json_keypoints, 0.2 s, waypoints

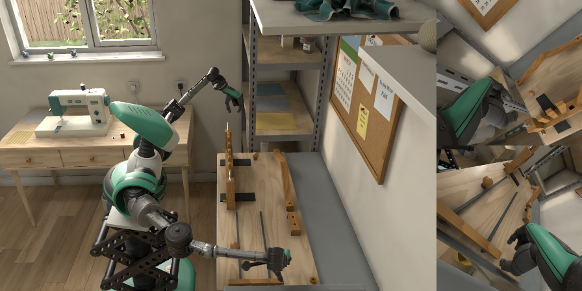R 612 -444 72, 27 1 -96, 0 100 1, 23, tips 15 20 124, 15 73 126, 6 43 74, -10 40 66, -21 39 59. L 472 410 308, -1 0 -100, -100 1 1, 16, tips 15 -25 125, 16 -69 125, 6 -43 74, -10 -40 66, -21 -39 60. Base. Camera 429 -1370 1185, -2 85 -52, 100 1 -3
{"right": {"points": [579.6, -445.3, 187.1, 612.1, -465.6, 71.4, 611.9, -422.8, 71.8], "thumb": [15.0, 20.3, 124.3], "index": [15.5, 72.8, 125.8], "middle": [6.4, 43.5, 74.0], "ring": [-9.9, 40.0, 66.0], "little": [-21.0, 39.0, 59.5]}, "left": {"points": [472.6, 410.4, 428.0, 454.0, 410.1, 308.1, 489.7, 409.9, 307.9], "thumb": [15.1, -25.4, 124.6], "index": [15.6, -68.6, 125.0], "middle": [6.5, -43.5, 73.9], "ring": [-10.2, -39.9, 66.4], "little": [-21.3, -39.0, 60.0]}, "base": [0.0, 0.0, 0.000]}

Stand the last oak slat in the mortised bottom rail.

{"right": {"points": [582.5, -454.0, 176.8, 614.3, -475.9, 61.1, 614.3, -432.4, 61.1], "thumb": [15.3, 19.7, 124.3], "index": [15.4, 72.6, 125.8], "middle": [6.3, 43.5, 73.9], "ring": [-9.9, 40.0, 65.9], "little": [-20.7, 39.1, 59.5]}, "left": {"points": [471.9, 411.8, 428.2, 453.8, 410.0, 308.2, 489.7, 409.8, 308.2], "thumb": [15.0, -24.4, 124.1], "index": [15.4, -68.1, 125.4], "middle": [6.2, -43.8, 73.7], "ring": [-10.2, -40.0, 66.5], "little": [-21.2, -39.7, 59.3]}, "base": [0.0, -0.5, 0.000]}
